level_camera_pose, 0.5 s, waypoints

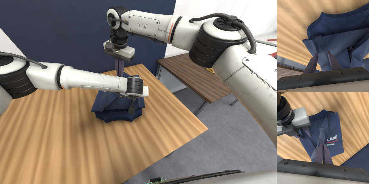R -104 300 432, -14 98 11, -91 -17 37, 4. L -24 425 392, -4 81 59, -100 -2 -4, 43. Base. Head -8 45. Camera 519, 0 71 71, 100 0 0
R474575358486598511409483537004 L494606348496581559400498496043 B500500500 E500500

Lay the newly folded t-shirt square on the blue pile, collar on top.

L494609348496581559400498496043
